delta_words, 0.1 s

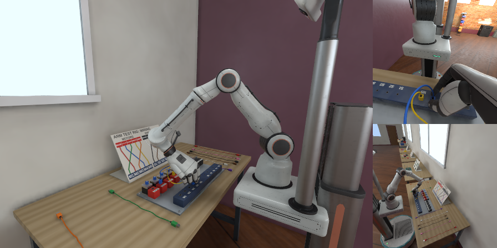R 44 455 848, 25 88 40, 74 9 -66, 2, tips 18 49 177, 23 81 179, 10 64 89, -14 62 80, -32 59 72. Base. Camera 533, 0 19 98, 100 -2 0

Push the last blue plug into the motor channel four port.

R left 2 up 10 near 2 tipaway 0 open 3t502497499i500505499m500499503r500499502l501499502 B500500500
